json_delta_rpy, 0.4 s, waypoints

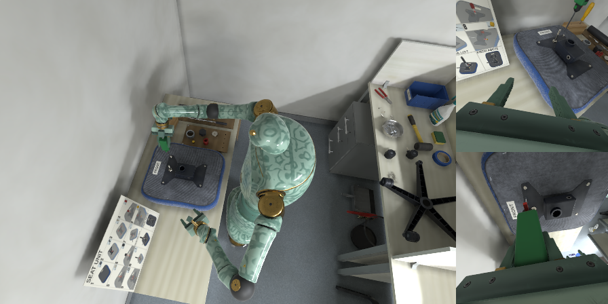R 584 -166 275, 3 43 -90, -100 6 -1, 42. L 420 208 186, 52 -56 -64, -74 -67 -1, 72. Base. Camera 263 524 1517, -3 -47 -88, -100 -2 4

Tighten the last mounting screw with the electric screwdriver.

{"right": {"position": {"x": -1.8, "y": -14.5, "z": -11.8}, "rotation": {"roll": -0.2, "pitch": 0.2, "yaw": 0.0}, "grip": 0.30}, "left": {"position": {"x": -0.1, "y": 0.3, "z": 0.0}}}
